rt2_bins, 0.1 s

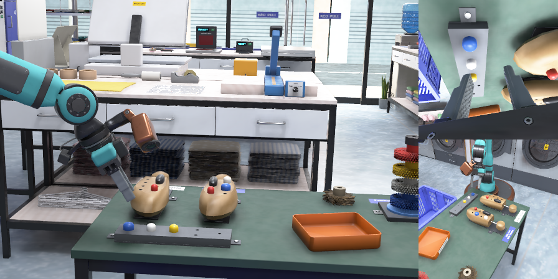R 554 172 99, 46 11 -88, -23 97 0, 42. Camera 787 -1028 489, -5 98 -22, 100 5 2

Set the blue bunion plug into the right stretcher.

0 128 126 122 128 128 128 157
